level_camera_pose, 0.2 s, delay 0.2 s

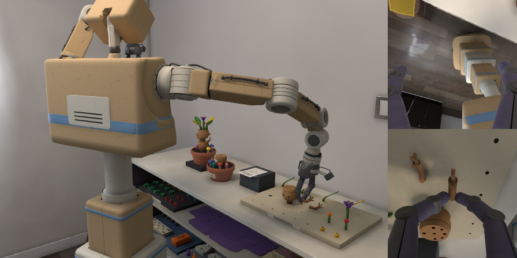R 394 490 1112, -10 98 14, -80 0 -61, 7, tips 0 -12 145, 0 11 146. L -292 60 1604, 0 100 0, 87 0 -50, 126, tips 0 75 146, 0 -74 147. Base. Camera 565, 0 20 98, 100 1 0
R599622528490598514420500439007t500500500i500500500 L427515651500600500587500450126t500500500i500500500 B500500500

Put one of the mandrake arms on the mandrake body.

R587605546491599513418500443000t500508497i500487495
